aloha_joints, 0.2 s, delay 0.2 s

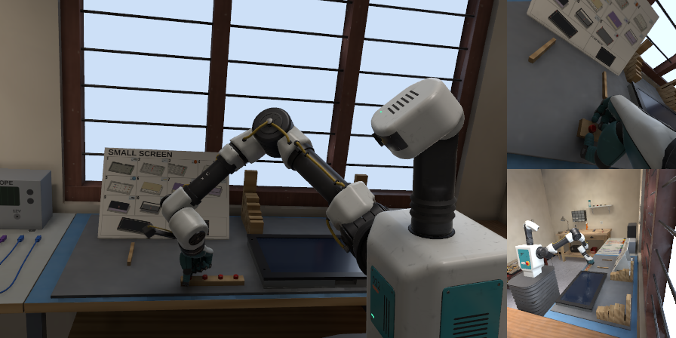R joints -30 130 99 -93 68 -45, 391 -485 838, 0 0 -100, -25 -97 1, 11, tips 18 28 106, 18 66 107, 6 44 74, -10 40 66, -21 39 60. Torso joints 226. Base. Camera 444 585 1433, -18 -95 -25, -98 16 8
[-0.523, 2.270, 1.729, -1.624, 1.191, -0.791, 0.12, 0.018, 0.028, 0.106, 0.018, 0.066, 0.107, 0.006, 0.044, 0.074, -0.010, 0.040, 0.066, -0.021, 0.039, 0.060, 0.226, 0.000, 0.000, 0.000]

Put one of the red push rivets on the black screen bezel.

[-0.527, 2.271, 1.729, -1.621, 1.188, -0.791, 0.05, 0.017, 0.034, 0.107, 0.019, 0.060, 0.108, 0.006, 0.044, 0.075, -0.010, 0.040, 0.066, -0.020, 0.039, 0.059, 0.226, 0.000, 0.000, 0.000]
